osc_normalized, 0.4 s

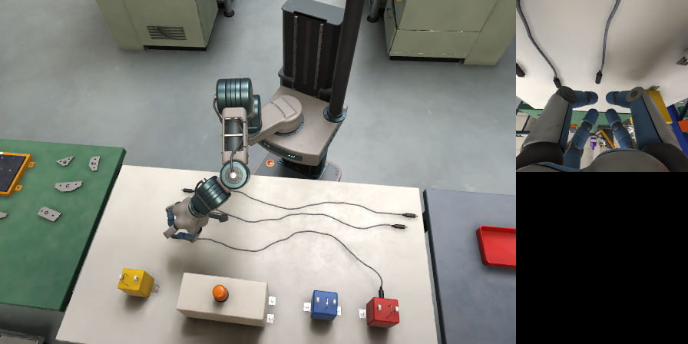R 653 -66 92, 33 -49 -81, 90 -9 42, 26, tips 0 -23 157, 22 0 158, 0 22 158, -22 0 158. Base. Camera 849 421 1100, -42 -31 -85, -50 86 -7

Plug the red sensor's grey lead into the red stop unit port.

[0.031, -0.105, -0.048, 0.009, 0.008, -0.190, 0.67, 0.000, 0.000, 0.000, 0.000, 0.000, 0.000, 0.000, 0.000, 0.000, 0.000, 0.000, 0.000, 0.000, 0.000, 0.000]
